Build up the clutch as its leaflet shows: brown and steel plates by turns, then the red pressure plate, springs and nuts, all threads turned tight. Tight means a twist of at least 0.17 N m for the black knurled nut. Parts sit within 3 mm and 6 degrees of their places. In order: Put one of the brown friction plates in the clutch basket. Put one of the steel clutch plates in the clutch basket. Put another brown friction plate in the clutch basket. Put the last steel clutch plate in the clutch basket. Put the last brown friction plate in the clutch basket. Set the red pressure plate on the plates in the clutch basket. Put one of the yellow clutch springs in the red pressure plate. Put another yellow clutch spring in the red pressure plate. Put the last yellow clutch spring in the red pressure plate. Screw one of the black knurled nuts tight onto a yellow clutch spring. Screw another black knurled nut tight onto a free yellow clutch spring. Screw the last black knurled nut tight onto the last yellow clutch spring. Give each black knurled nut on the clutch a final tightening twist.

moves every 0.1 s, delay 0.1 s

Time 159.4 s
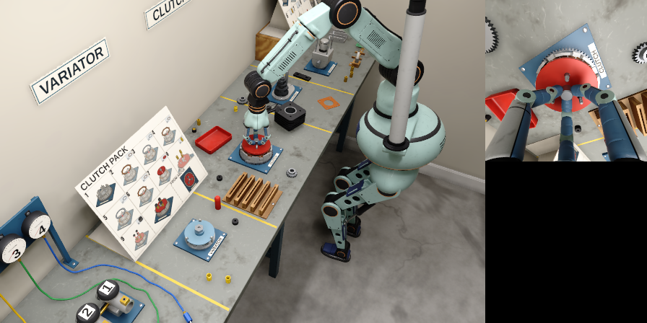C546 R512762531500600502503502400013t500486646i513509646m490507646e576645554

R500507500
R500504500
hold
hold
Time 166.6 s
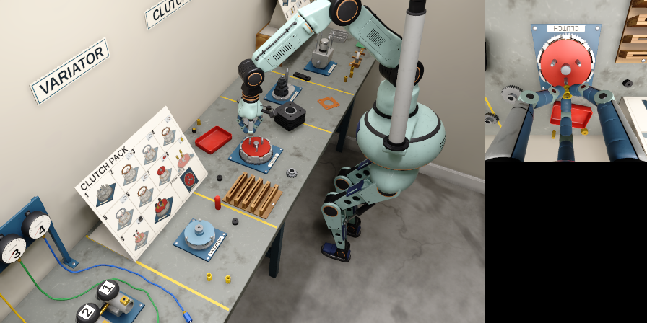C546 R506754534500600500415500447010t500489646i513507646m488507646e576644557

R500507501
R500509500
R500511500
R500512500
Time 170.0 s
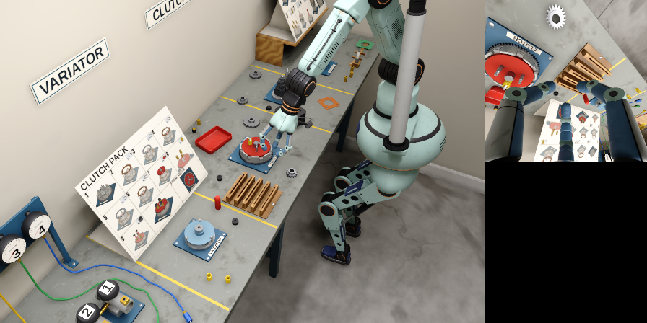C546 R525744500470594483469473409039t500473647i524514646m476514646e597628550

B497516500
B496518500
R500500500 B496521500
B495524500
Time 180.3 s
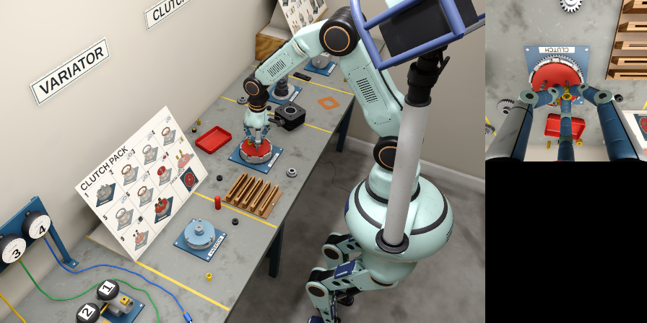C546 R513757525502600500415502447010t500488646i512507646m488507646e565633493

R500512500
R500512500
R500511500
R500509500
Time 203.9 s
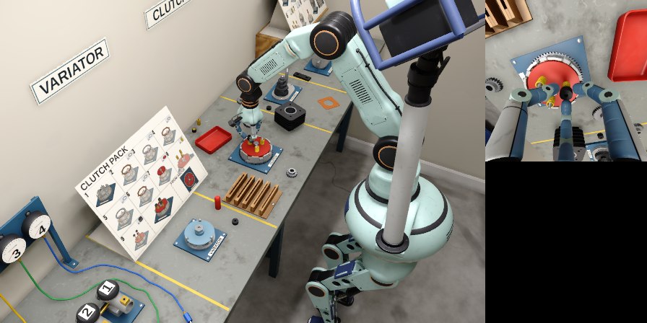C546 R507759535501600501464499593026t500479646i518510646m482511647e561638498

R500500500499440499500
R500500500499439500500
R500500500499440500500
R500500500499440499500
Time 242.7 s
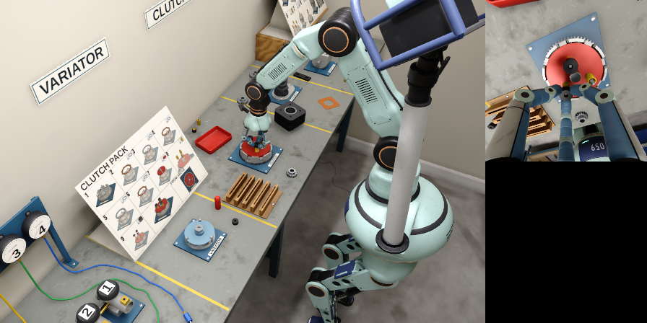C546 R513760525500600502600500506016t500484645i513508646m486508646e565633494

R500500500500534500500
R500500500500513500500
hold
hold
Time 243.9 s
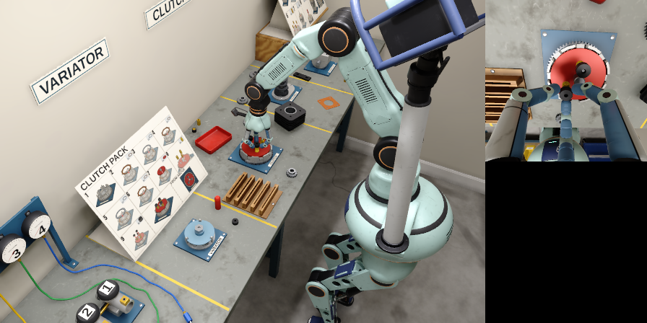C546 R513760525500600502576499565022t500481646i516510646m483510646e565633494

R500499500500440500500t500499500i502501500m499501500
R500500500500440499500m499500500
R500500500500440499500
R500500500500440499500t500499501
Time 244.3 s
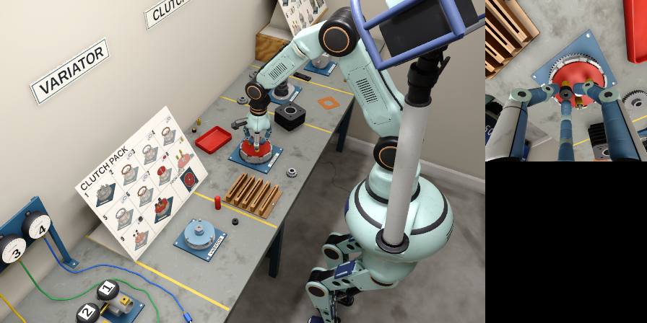C546 R513759525500600502497498600025t500480646i518511646m482510646e565633493

R500500500500439499500t500499501
R500500500500440499500
R500500500500441499500
R500500500500440499500
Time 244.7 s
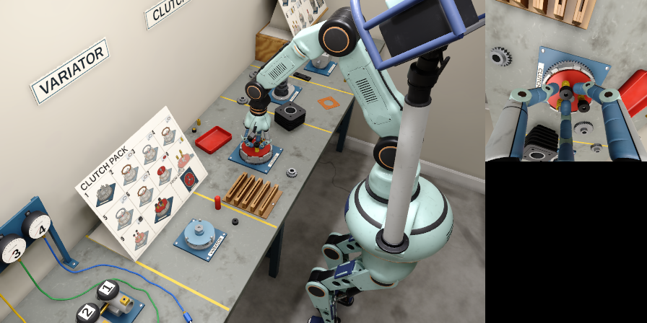C546 R513759525499600502420499560026t500479647i518511646m482510646e565633493

R500500500500440499500
R500500500500440499500
R500500500500439499500
R500500500500440499500
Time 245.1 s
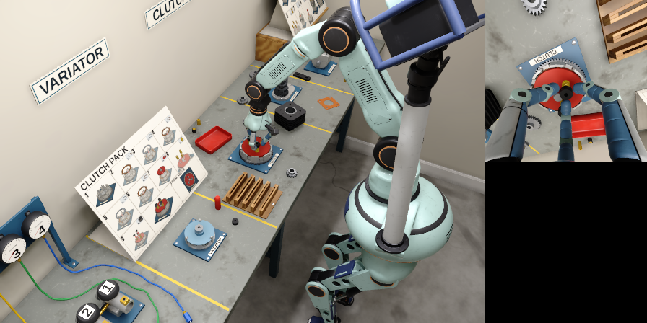C546 R513759525500600501403500475026t500479647i518511646m482510646e565633493

R500500500500441499500
R499500500500440499500
R499500500500440499500
R500500500500439500500
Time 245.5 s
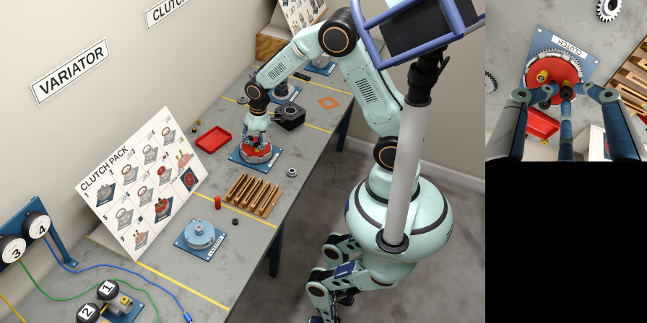C546 R513759525500600501459501409026t500479647i518511646m482510646e565633494

R500500500500440500500
R500500500501440499500
R500501500501440499500
R500501500500444499500
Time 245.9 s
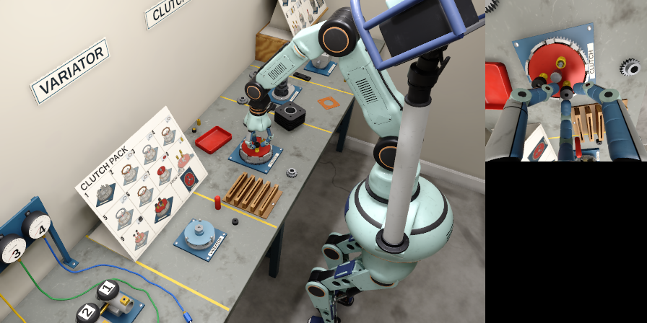C546 R513759525500600502546502411026t500479647i518511646m482510646e565633493

R501501500500465500500
R500500500500488500500
R500500500500498500500
hold
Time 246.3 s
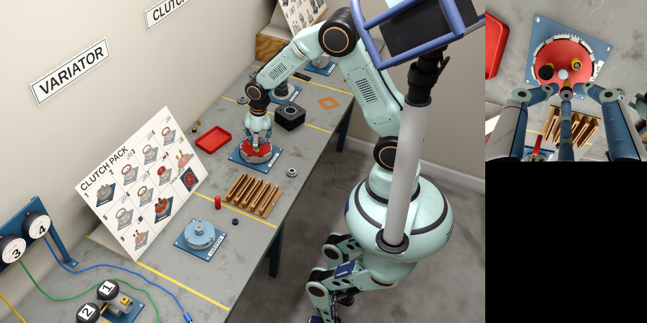C546 R513760525500600502578501438026t500479647i518511646m482510646e565633493

hold
R500500500500503500500t500505500i496498500m503498500
R500500500500507500500
R500500500500515500500t500505500i496498500m503498500
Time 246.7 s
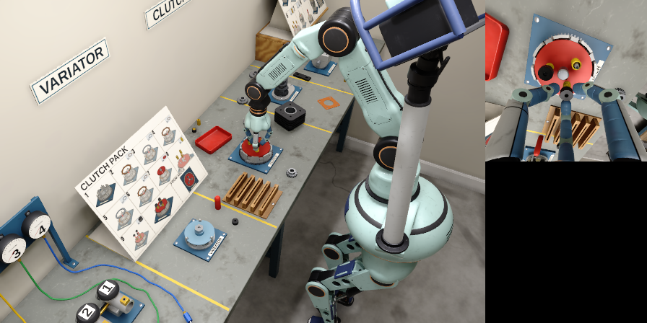C546 R513760525500600502577501436023t500481647i517510646m483509646e565633493

R500500500500524500500t500505500i496498500m504498500
R500500500500539501500t500503499i497498499m502499499
R500500500500552501500t500507496i491495495m508495495
R501500499500558501500t500512494i485492491m514491492
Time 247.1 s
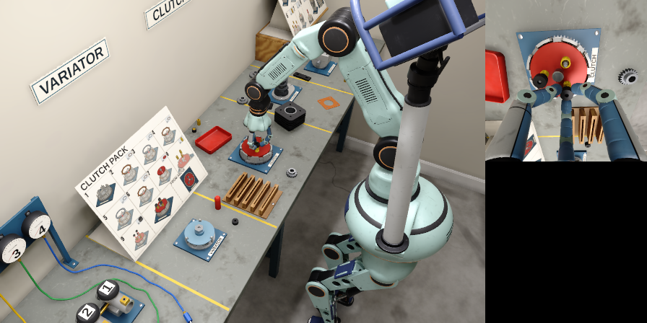C546 R513760525500600502549502413018t500484647i516509647m485509647e565633493

R500500499500559501500t500513493i483492490m515490491
R500500500500559501500
R500499500499559501500
R500499500499559501500i485492492
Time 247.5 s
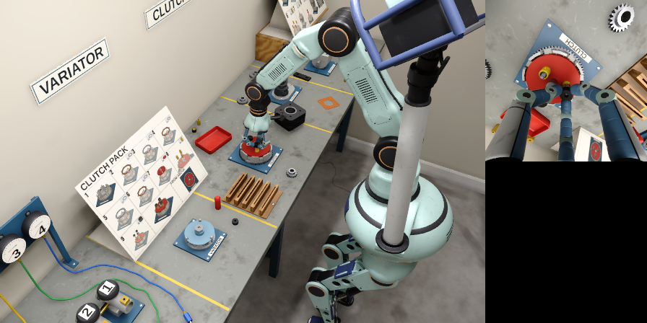C546 R513760525500600502455502411016t500485646i514508646m486508646e565633493

R500499500500559501500
R499499499500559501500
R499499499500559501500
R500499500500559501500
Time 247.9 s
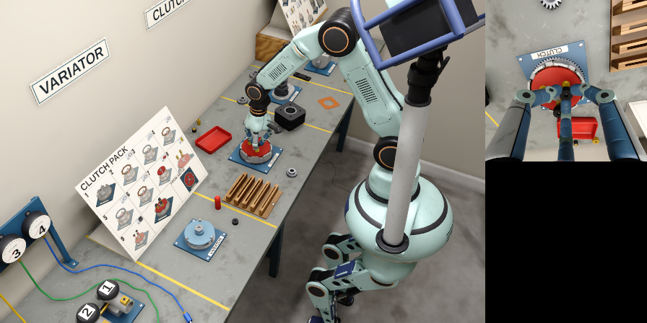C546 R513760525500600502402500478016t500484646i514508646m486508646e565633494

R500499500500559501500
R500499500500560501500
R500499500500559501500
R500499500500559501500
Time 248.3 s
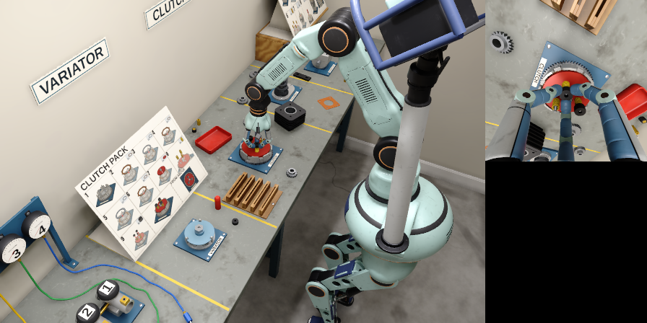C546 R513760525500600502421499561016t500484646i514508646m486508646e565633493

R500499500500559501500
R500499500500559501500
R500499500500559501500
R500499500500559501500
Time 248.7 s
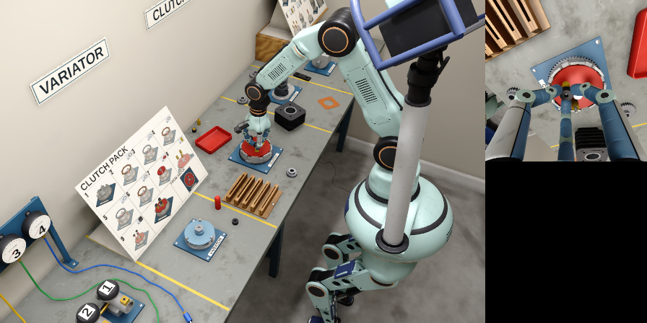C546 R513760525500600502497498600016t500484646i514508646m486508646e565633494

R500499500500559501500
R500499500500559501500
R500499500500560501500i484493491m513491492
R500499500500559501500
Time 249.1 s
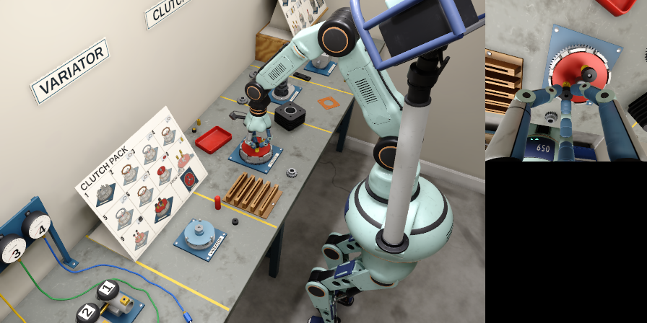C546 R513760525500600501574499567016t500484646i514508646m486508646e565633494

R500499500500560501500
R500499500500559501500
R500499500500555500500
R500499500500535500500
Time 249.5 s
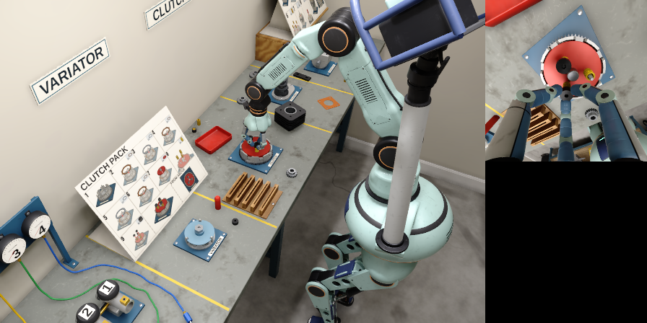C546 R513760525499600501599501485016t500485646i514508646m486508646e565633494

hold
hold
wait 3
R500498499
hold
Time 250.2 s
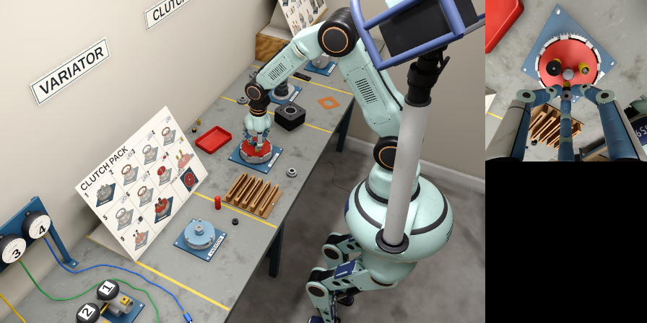C546 R513760525500600501594501465016t500485646i514509646m486508646e565633494

hold
R500498499500492500500t500509496i489494494m511494494
R500498499500481500500t500503498i496498498m504498498
R500498499500464499500t500499500i501500500m499501500
R500498500500449499500t500497500i503501500m497502500
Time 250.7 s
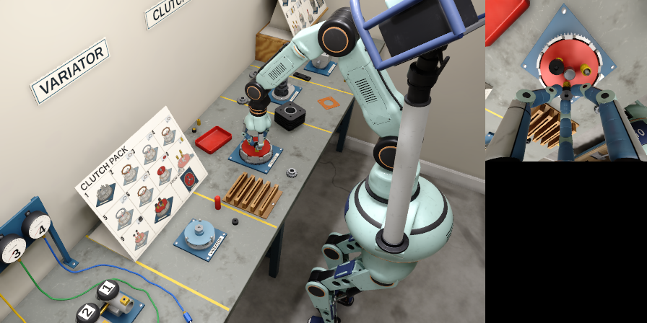C546 R513760525500600501597501478017t500484646i514509646m485508646e565633494

R500499500500441499500t500497500
R501499500500440500500
R500500500500440499500t500498500
R500500500500440499500t500498500i501501500
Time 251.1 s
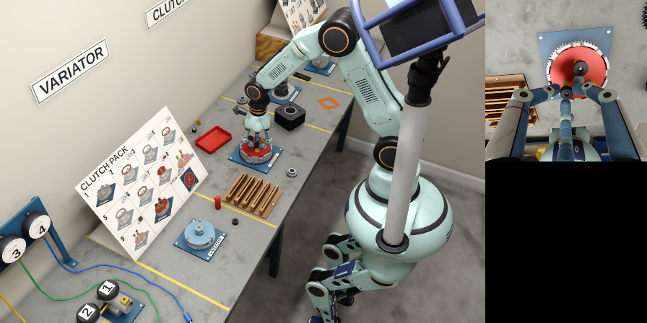C546 R513759525500600501589499546023t500481646i517510646m483509646e565633493

R500500500500440499500m499501500
R500499500500439499500i501500500
R500500500500440499500m499501500
R500500500500440499500m500501500
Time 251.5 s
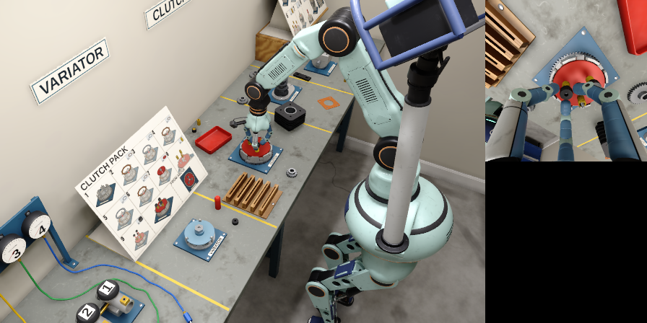C546 R513759525500600502508498600026t500479646i518511646m482510646e565633493

R500500500500439499500m500501500
R500500500500440499500m500500501
R500500500500440499500
R500500500500440499500
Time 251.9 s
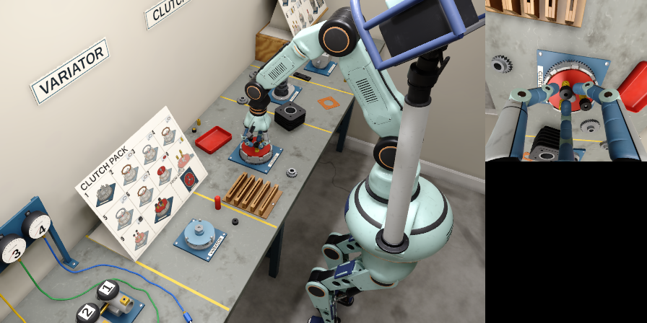C546 R513759525500600502427498569026t500479646i518510646m482511646e565633493

R500500500500440499500
R500500500500440499500
R500500500500440499500
R500500500500440499500
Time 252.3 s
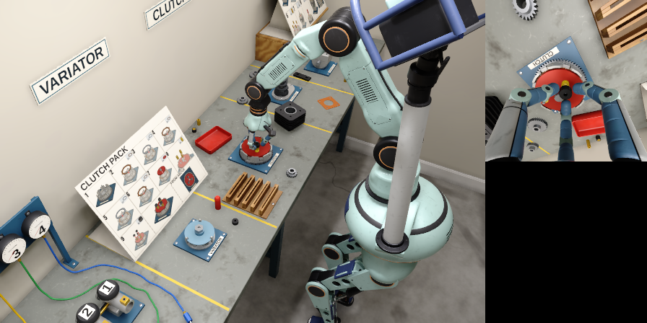C546 R513759525499600502401500487026t500479646i518510646m481511647e565633493

R500500500500440499500
R500500500500440499500
R500500500500441499500
R500500500500440499500
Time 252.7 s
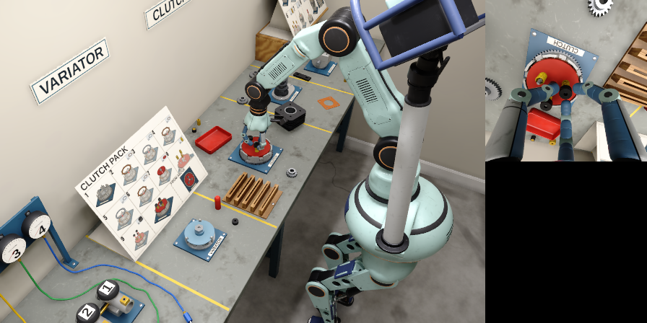C546 R513759525499600501448501414026t500479646i518510646m481511647e565633493

R500500500500440499500
R500500500501439499500
R500501500501440499500
R500501500500445499500
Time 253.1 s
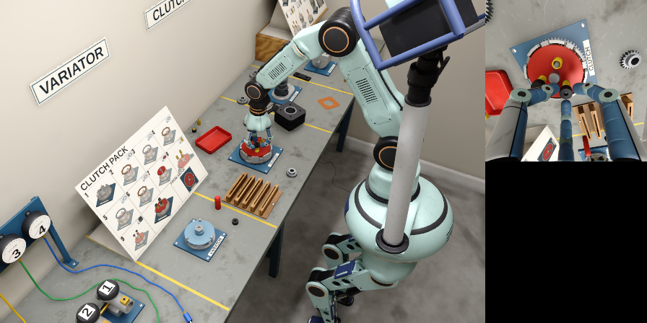C546 R513759525500600502535502406026t500479646i518510646m481511647e565633493

R500501500500465500500
R500500500500487500500
hold
R500500500
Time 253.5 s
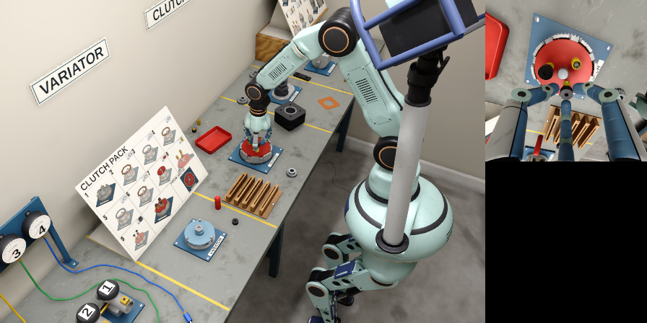C546 R513760525500600502578502437026t500479646i518510646m481511647e565633493

hold
hold
R500501500
hold
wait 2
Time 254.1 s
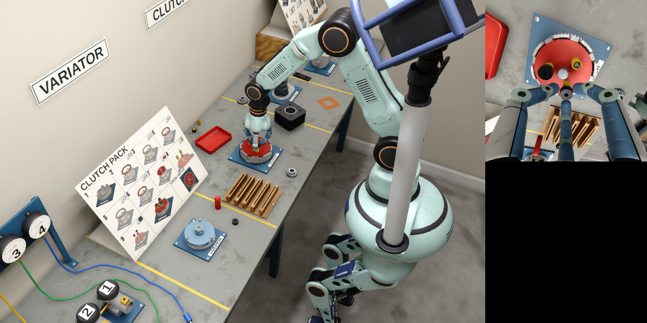C546 R513760525500600502578501437026t500479646i518510646m481511647e565633493

R500500500500503500500t500504500i496498500m505497500
R500500501500507500500
R500500501500515500500t500504500
R500500500500524501500t500504500i501500500
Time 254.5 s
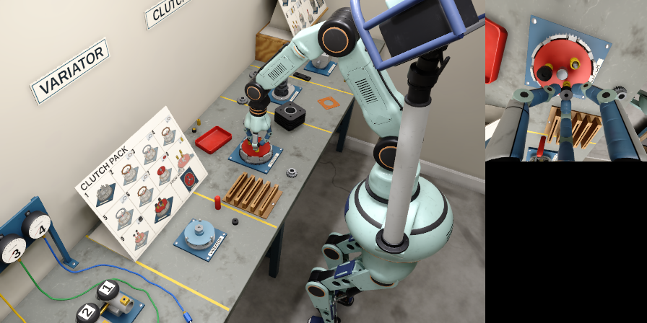C546 R513760525500600502573501432020t500482646i516509647m484509647e564633493

R500500500500539501500t500502499i497498499m504497498
R500500500500552501500t500506497i490495495m510493494
R500501500500558501500t500511494i483492491m516490491
R500500500500559501500t500512494i483492490m516490490
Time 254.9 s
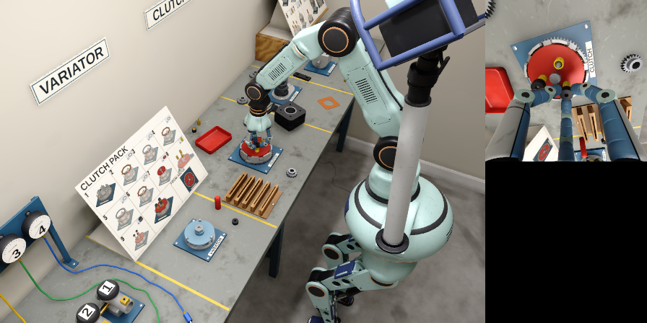C546 R513760525500600502529502404018t500483646i515508646m486509647e565633494

R500500500500560501500i483492491
R500500500500559501500m515490491
R500499500499559501500
R500499500499559501500i484493492
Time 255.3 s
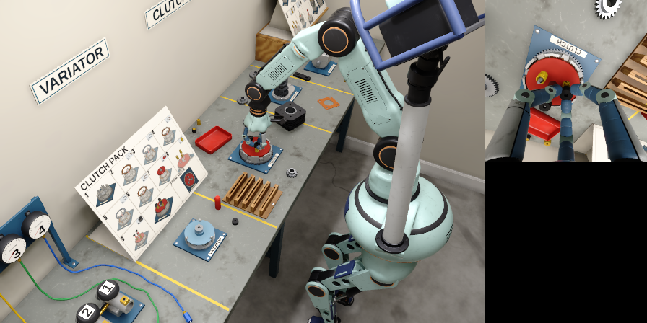C546 R513760525500600502436501423016t500484646i514507646m487508646e565633494

R500500500500559501500
R500500500500559501500
R500499500500559501500
R500500500500559501500
